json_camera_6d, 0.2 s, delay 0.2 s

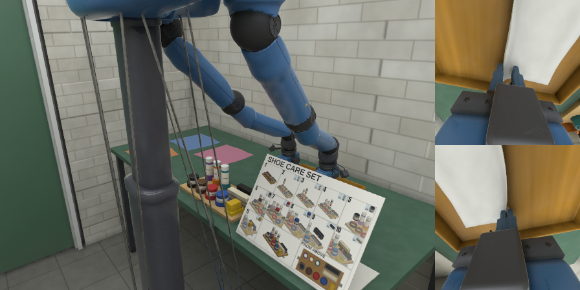R 453 206 1327, 9 92 37, 79 -29 53, 3. L 331 154 1482, 9 92 37, -80 29 -53, 21. Base. Camera 680, -3 -94 -33
{"right": {"position": [0.453, 0.206, 1.327], "rotation": [-0.602, -0.246, 0.760, 0.794, -0.290, 0.535], "gripper": 0.003}, "left": {"position": [0.331, 0.154, 1.482], "rotation": [0.599, 0.246, -0.762, -0.796, 0.290, -0.532], "gripper": 0.021}, "base": [0.000, 0.000, 0.000]}

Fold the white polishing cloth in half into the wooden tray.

{"right": {"position": [0.453, 0.206, 1.327], "rotation": [-0.602, -0.245, 0.760, 0.794, -0.291, 0.534], "gripper": 0.021}, "left": {"position": [0.331, 0.154, 1.482], "rotation": [0.599, 0.247, -0.762, -0.796, 0.290, -0.532], "gripper": 0.021}, "base": [0.000, 0.000, 0.000]}
